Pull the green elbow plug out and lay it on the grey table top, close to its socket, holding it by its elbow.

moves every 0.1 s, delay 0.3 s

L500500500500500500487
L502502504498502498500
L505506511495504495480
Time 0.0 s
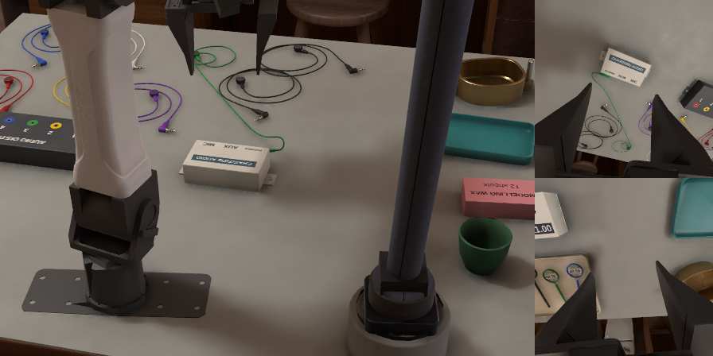C535 R613636506499600499400499505075 L488622481501600500400501506075

L507510519492506491500
L507512524492508488486
L507514526493508486500
L507516528493508484487
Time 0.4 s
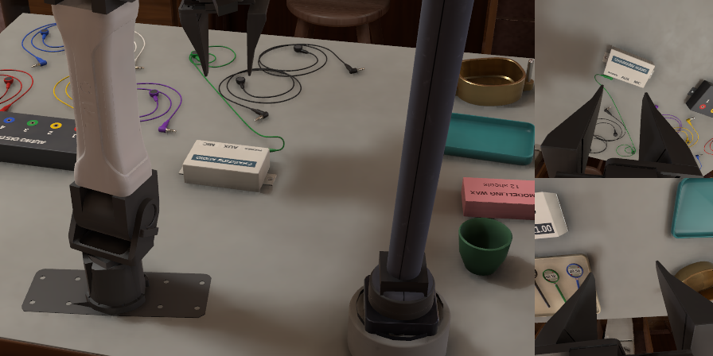C535 R613636506499600499400499505075 L489624483505600495401505510048

L505518529494507483500
L503519528495507483500
L502520527496506483500
L501522527497505482500
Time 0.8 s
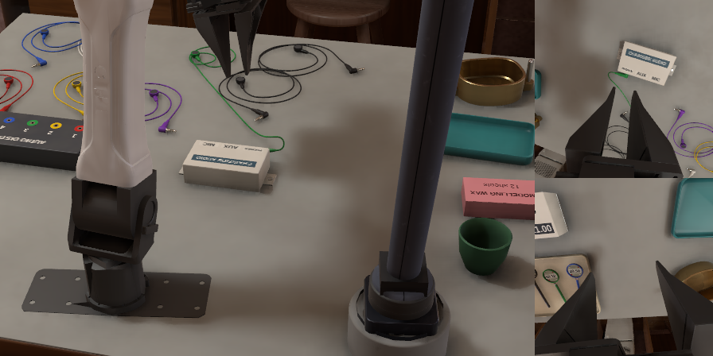C535 R613636506499600499400499505075 L491629492522596482405526519021

L500523524497504482500
L499524522498503481500
L499526519498502481500
L499528515497501481500
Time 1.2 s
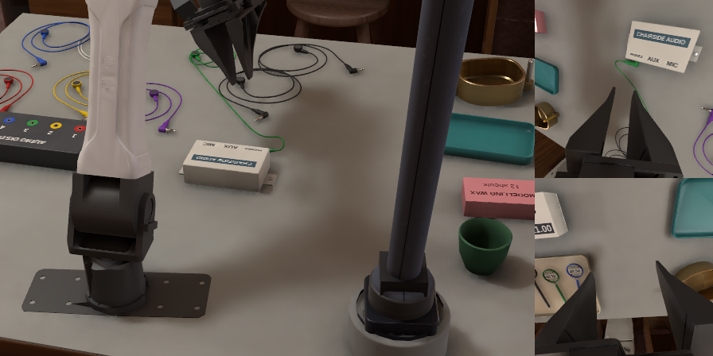C535 R613636506499600499400499505075 L492637501542587474415548524021

L500529506495500482500
L502529496493498483500
L504523487492498487500
L506514481492499492500
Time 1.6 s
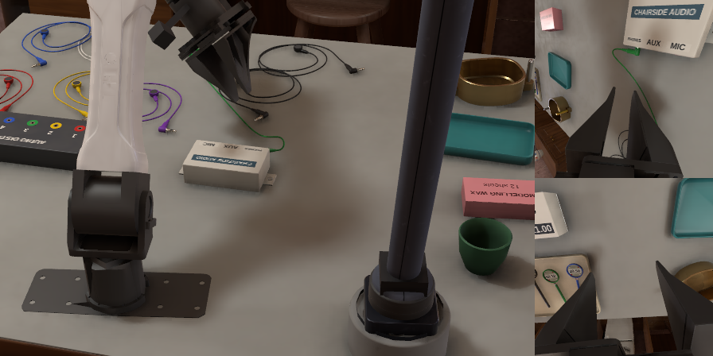C535 R613636506499600499400499505075 L491646506561573468431568523021

L505507484494499496500
hold
hold
hold
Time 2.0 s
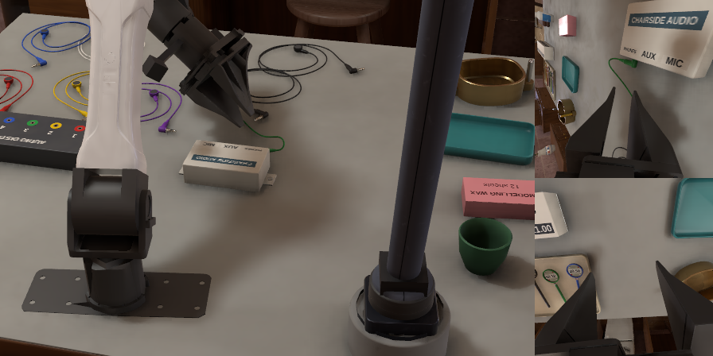C535 R613636506499600499400499505075 L493652501571560463441579515021

L505505495
L509510489501501500500
L512512486502501500500
L513511488
L510506491
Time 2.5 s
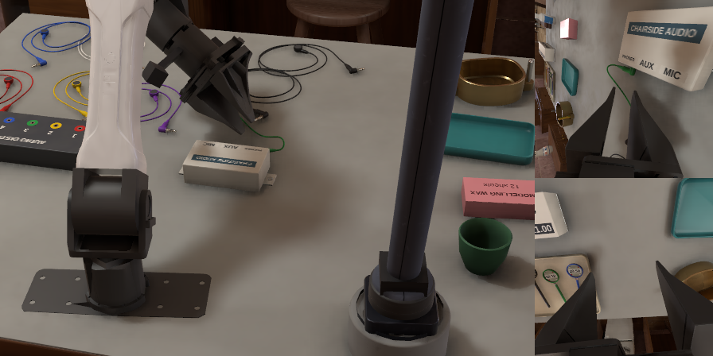C535 R613636506499600499400499505075 L494654499571558462441580513021

L507502495
L505499498
hold
L502499499502501500500
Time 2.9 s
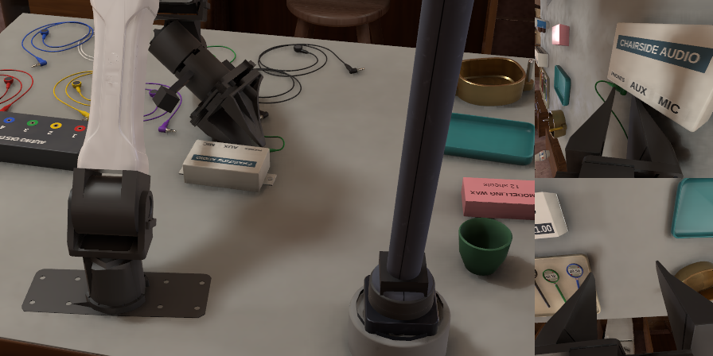C535 R613636506499600499400499505075 L497659493571559461441580514021

L502499500502501500493
L502499500
L501499500502501500494
L501499500
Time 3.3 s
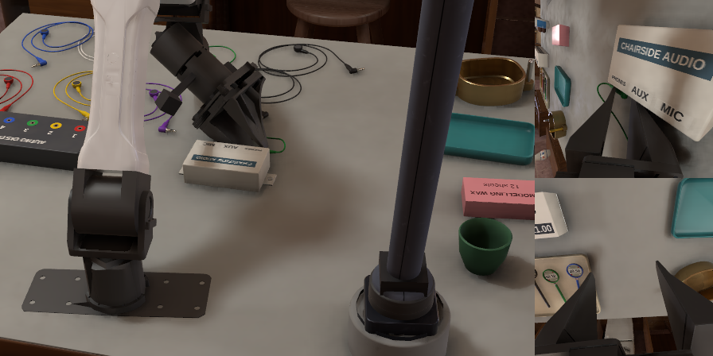C535 R613636506499600499400499505075 L498660493571559461441580514021

L501499500502501500497
hold
L502498500501500499497
hold
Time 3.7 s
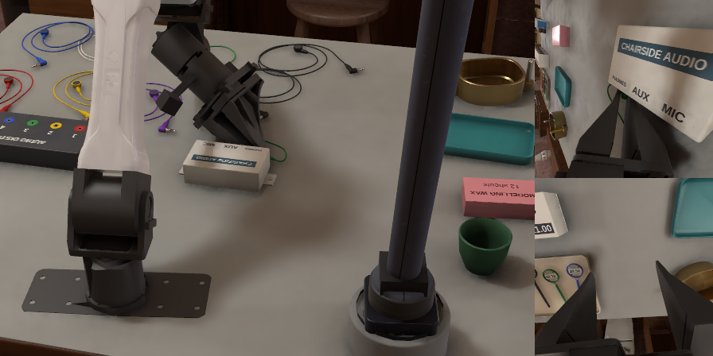C535 R613636506499600499400499505075 L498660493571559461441580514009

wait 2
L504498512507499497500
L505499524512497495500
L508499534517497493500
L510498542521497491500
L511497548523496490500
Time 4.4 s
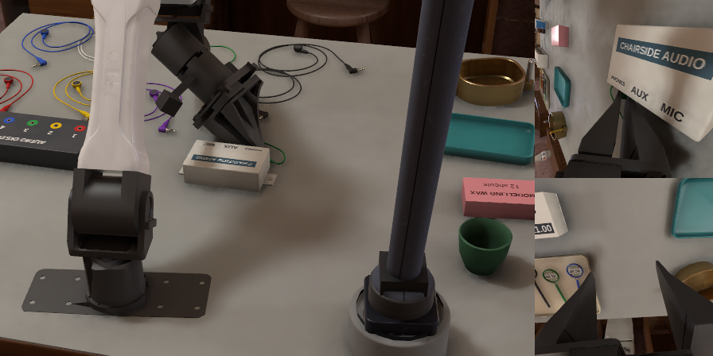C535 R613636506499600499400499505075 L498660493571559462441580514007

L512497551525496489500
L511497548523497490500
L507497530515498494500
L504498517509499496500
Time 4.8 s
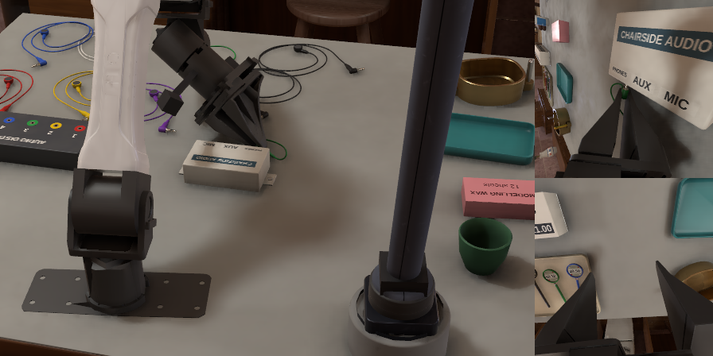C535 R613636506499600499400499505075 L499660499574560468444580520007

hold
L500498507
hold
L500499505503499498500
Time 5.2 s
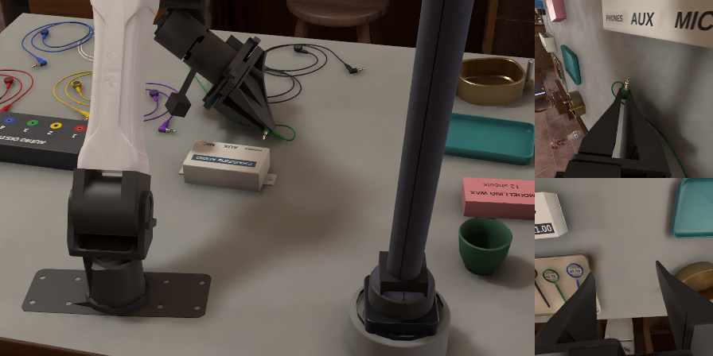C535 R613636506499600499400499505075 L501660507578559478449580532007

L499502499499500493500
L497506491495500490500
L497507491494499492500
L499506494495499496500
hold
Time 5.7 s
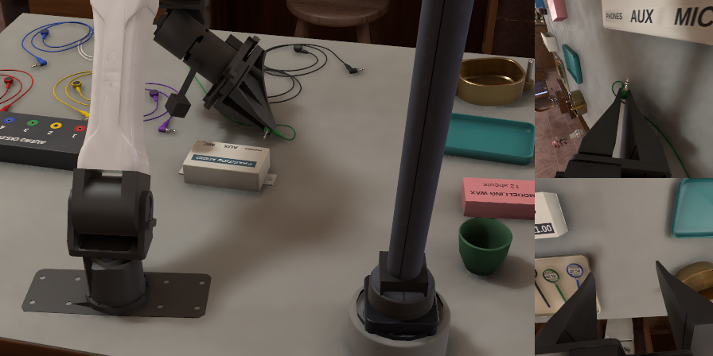C535 R613636506499600499400499505075 L501660507580556478451581532007

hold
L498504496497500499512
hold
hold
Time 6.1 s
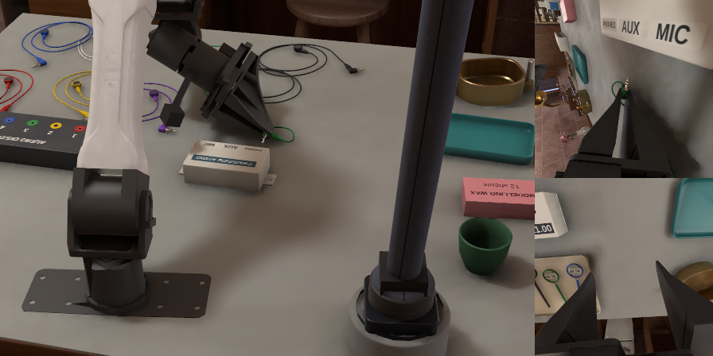C535 R613636506499600499400499505075 L501660506583550477457585529007

hold
L498504498498500501500
L494501501501500505500
L489497504503500509500
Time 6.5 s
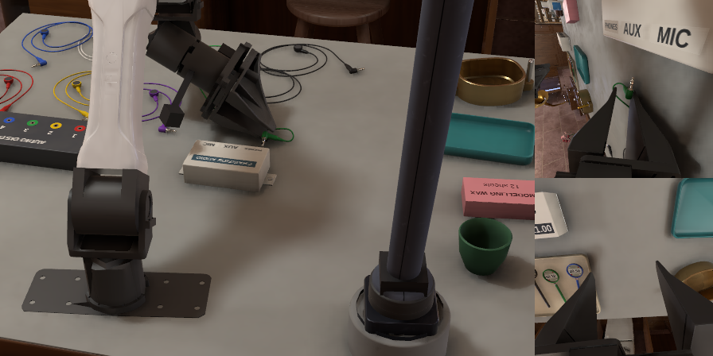C535 R613636506499600499400499505075 L501660506584549477458586529019

L485491506506500514500
L482484508508500517504
L482475508508500517500
L484467507507500517540
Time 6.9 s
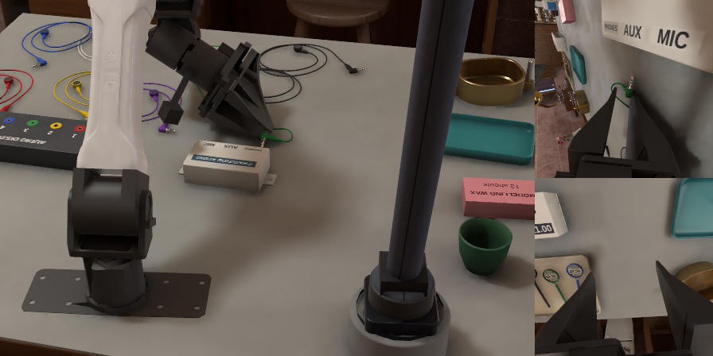C535 R613636506499600499400499505075 L499660506581554477452583529019

L487460506506500516500
L490457504506500514531
L495463501505500510500
L498472499503500507500
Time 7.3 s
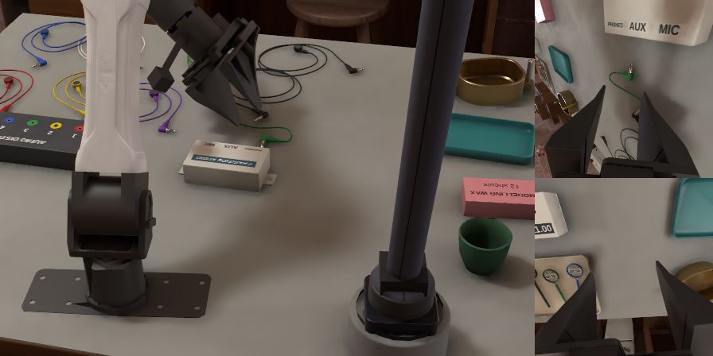C535 R613636506499600499400499505075 L493652508566573481435568535055

L499482499
hold
hold
hold
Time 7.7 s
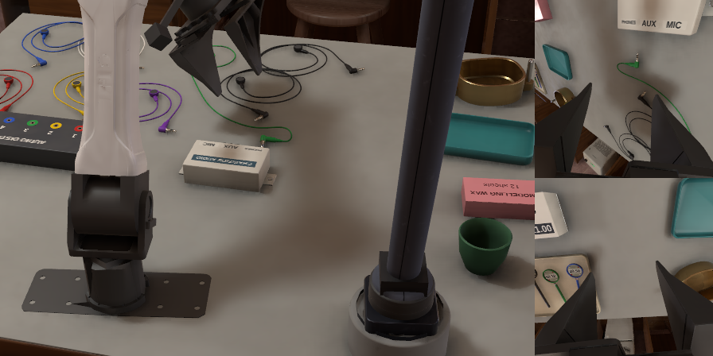C535 R613636506499600499400499505075 L491641509557581484428558537075

hold
hold
hold
hold
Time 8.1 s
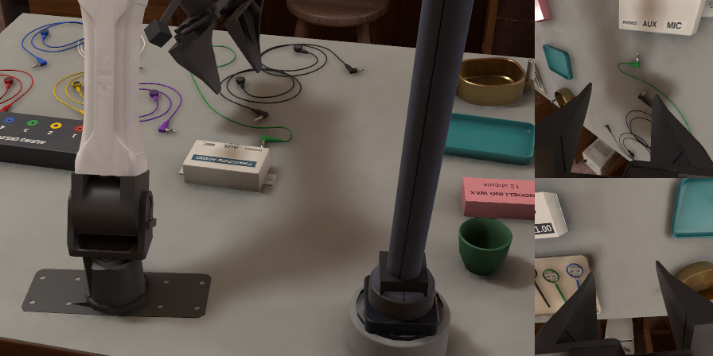C535 R613636506499600499400499505075 L491641508557581484428558537075

hold
hold
hold
hold
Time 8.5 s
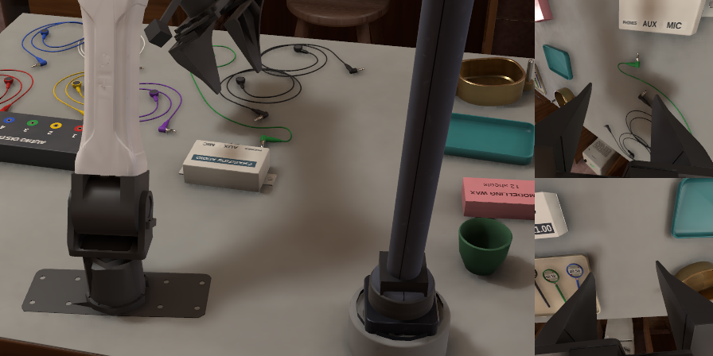C535 R613636506499600499400499505075 L491641508557581484428558537075

done
